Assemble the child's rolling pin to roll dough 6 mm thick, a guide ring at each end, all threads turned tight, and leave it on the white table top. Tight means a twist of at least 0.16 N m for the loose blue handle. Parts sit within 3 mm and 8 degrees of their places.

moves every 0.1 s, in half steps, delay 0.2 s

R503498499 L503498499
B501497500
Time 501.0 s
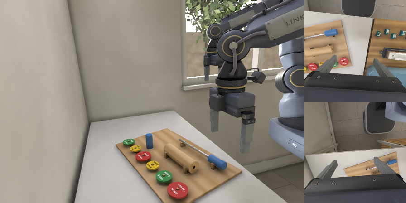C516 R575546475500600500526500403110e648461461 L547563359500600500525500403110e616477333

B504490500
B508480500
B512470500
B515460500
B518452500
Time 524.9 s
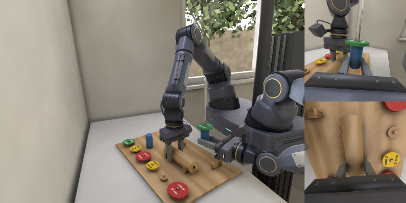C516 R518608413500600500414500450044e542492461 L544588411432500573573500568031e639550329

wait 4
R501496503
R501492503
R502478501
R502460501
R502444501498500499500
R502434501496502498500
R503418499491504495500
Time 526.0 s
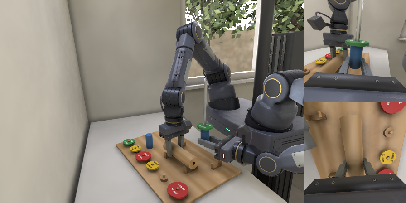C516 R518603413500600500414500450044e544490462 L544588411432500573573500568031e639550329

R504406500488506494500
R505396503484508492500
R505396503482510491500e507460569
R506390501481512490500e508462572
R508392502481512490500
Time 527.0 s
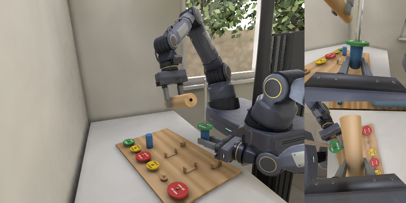C516 R521552413511595471407500464044e551469492 L544588411432500573573500568031e639550329

R512392511469516490500
R513404514467516490500
R513416514466516491500
R513438514467516494500
R513454514467516494500
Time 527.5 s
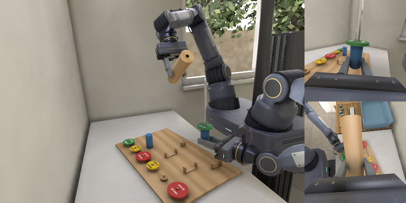C516 R524525416513583445403500477044e560463509 L544588412432500573573500568031e639550329

R511472513471514494500
R510482512475512496500
R507490508485508499500
R504492505492504498500
hold
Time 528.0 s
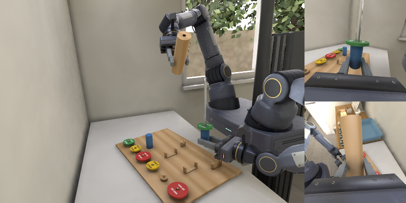C516 R526517418507566425400500490044e568462522 L544588411432500573573500568031e639550329

hold
R503498504
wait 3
R504498500497500501500
R508496497494498499500
R521490491484492496500
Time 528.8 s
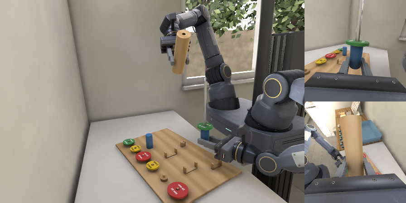C516 R526516418507564424400501491044e570462524 L544588411432500573573500568031e639550329

R531484484476488494500
R535482480470488493500
R539480477466486491500
R539482477464486490500
R540486480464486490500
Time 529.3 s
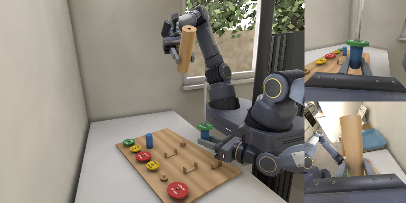C516 R532514415515551415401502484044e568462525 L544588411432500573573500568031e639550329

R540494480463486492500
R540500480463486492500
R540504480464486490500
R536506483468486492500
R530508486473488495500
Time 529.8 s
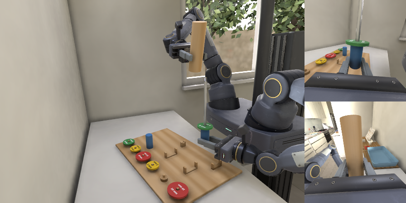C516 R542512408529521407404502471044e560465524 L544588411432500573573500568031e639550329

R523512491479492496500
R513514498
R506514501
R503514504
R501512503500500500500
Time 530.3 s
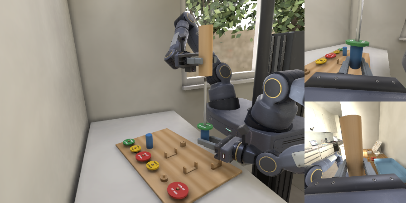C516 R548515405538500407407500462044e549470520 L544588411432500573573500568031e639550329

R501508503
hold
hold
hold
R502500501
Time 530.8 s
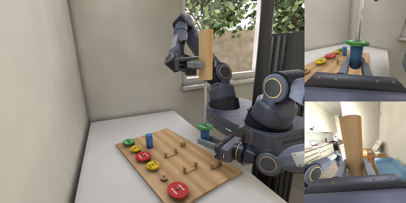C516 R548518405538500407407500462044e547471519 L544588411432500573573500568031e639550329

R501502503
R500506504496500498500
R502508505493500496500
R500506504
R501504503498500495500
R500504500505500496500
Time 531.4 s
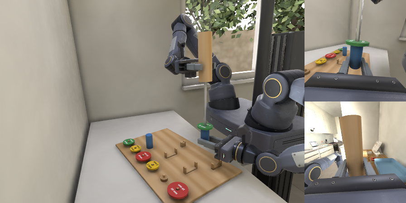C516 R548519405538497407407501462044e545473518 L544589411432500573573500568031e639550329

R501502498510500498500
R504500497511500506500
R507500499508500511500
R507498504498500512500
R505498507491500509500
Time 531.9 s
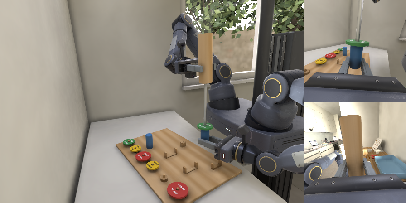C516 R548521404538503407407503462044e545472518 L544588411432500573573500568031e639550329

R502500505493500501500
R500500504496500495500
R501498503498500495500
R501498503500500496500
hold
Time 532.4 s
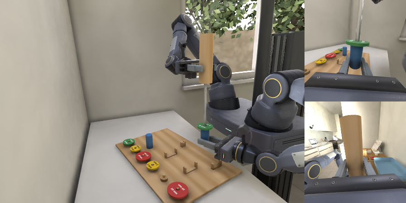C516 R548521405537500407407499463044e545472518 L544588411432500573573500568031e639550329

hold
R501504503
R501512503
R501532503
R502550501
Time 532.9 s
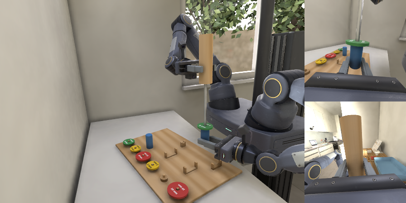C516 R548521405537500407407500463044e545473518 L544588411432500573573500568031e639550329

R502566501e452540484
R501572503e448546484
R503574504
R503574504
R501572503
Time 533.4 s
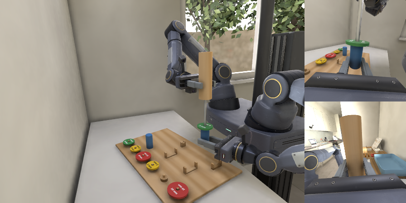C516 R548537405537499407407500463044e535481514 L544588411432500573573500568031e639550329

R501572503
R504564502
R503556504
R501540503
R501526503
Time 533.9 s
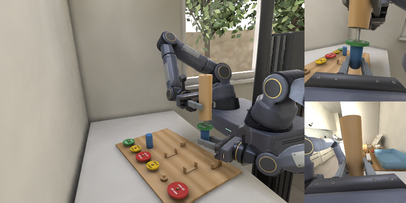C516 R548555405537499407407500463044e523494509 L544588411432500573573500568031e639550329

R502514501
R502506501500500500520
hold
hold
hold
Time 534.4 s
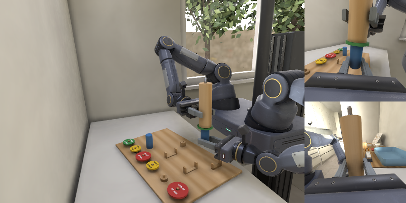C516 R548561404537500407407500463044e519500507 L544589411432500573573500568031e639550329

hold
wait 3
R501498507
R498498512
R491496525
R484492539
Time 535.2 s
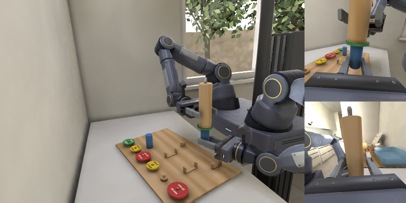C516 R548561405537500407407500463064e519499507 L544589411432500573573500568031e639550329

R477492553504498502500
R470492557507496504508
R463494549512494506500
R455496538519490510500
R448502529528488512500
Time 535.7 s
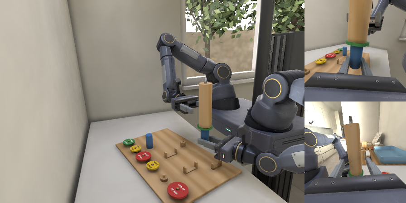C516 R543560415539503408408500461064e523494515 L544589412432500573573500568031e639550329

R443506527530486516500
R440508528532486517500
R438510528531486518500
R439512527531486518500
R436516527530486520500
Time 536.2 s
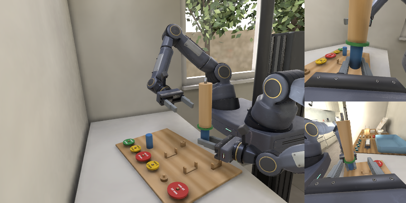C516 R529561423546529416413500452072e531484514 L544589411432500573573500568031e639550329

R435518529530484520500
R434520531529484522500
R434522531529486522500
R434524531528486524500
R435526529528486524500
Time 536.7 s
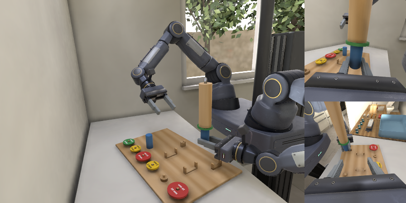C516 R512565431549558435420500440072e532482506 L544589411432500573573500568031e639550329

R435530529527486526500
R437532530527486526500
R436532532526484527500
R437534530525484529500
R438538528525486529500
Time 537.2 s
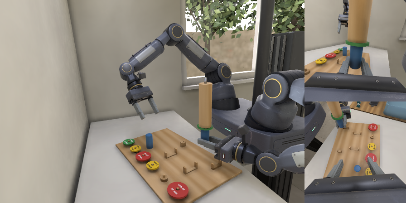C516 R494572438541581458428500430072e530486497 L544589411432500573573500568031e639550329

R440540528525486529500
R443540527523484530500
R444542525522484532500
R448542522520486531500
R456538520517488527500
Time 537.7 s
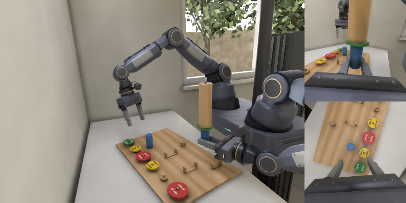C516 R478583445522596483439500421072e528491487 L544589411432500573573500568031e640550329

R467530516515490524500
R480520512510494515500
R493508505505496507500
R497502505
hold
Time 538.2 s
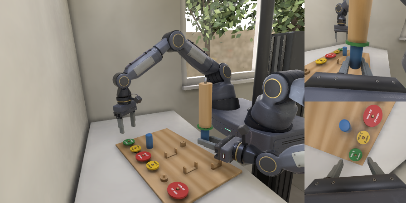C516 R467592449501600499447500415072e528495480 L544589411432500573573500568031e640550329

hold
hold
R502504501
R502512501
R501530503
R501546503
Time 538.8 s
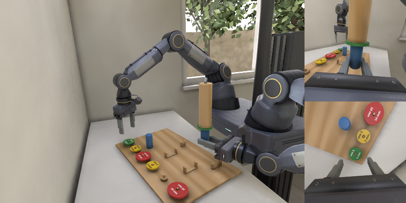C516 R467593450500600500448500415072e528495479 L544589411432500573573500568031e639550329

R501554503
R502554501
R502546501
R501536503
R501520503
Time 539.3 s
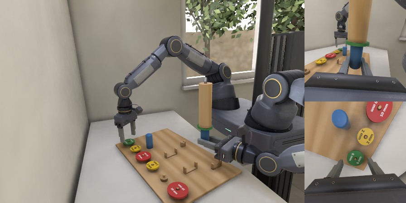C516 R467604450500600500448501415072e525501478 L544589411432500573573500568031e640550329

R501510503
R502502501
hold
hold
R501498503500500500460
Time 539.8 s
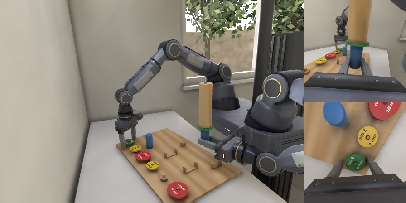C516 R467610450500600500448500415072e523504477 L544589411432500573573500568031e640550329

R501498503500500500460
R501498503499500502460
hold
R502498501500500500460
R502498501500500500490
R501498503500500500490
R501498503500500500490
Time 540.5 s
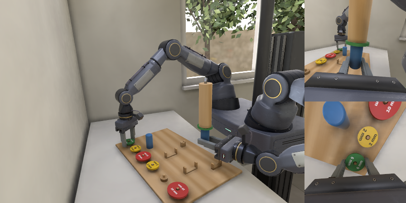C516 R467610450500600500448500415056e523504477 L544589411432500573573500568031e640550329

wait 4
R502496501
R502490501
R501476503
R503462504498496499500
R506442501498486499500
